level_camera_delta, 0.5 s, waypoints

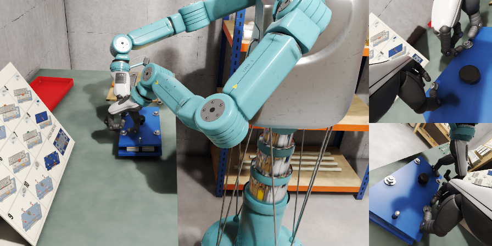R -171 575 1078, 0 100 0, 5 0 -100, 12, tips 17 28 107, 17 66 108, 7 44 69. L -158 575 952, 0 100 0, 99 0 -12, 12, tips 17 -28 107, 17 -66 108, 7 -43 72. Base. Camera 635, 2 49 87, 100 -5 0

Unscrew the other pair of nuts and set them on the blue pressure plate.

R500495502500554500499t500500500i500499500m500500505 L500495501500535500500t500500500i500501500m499500502 B500500500
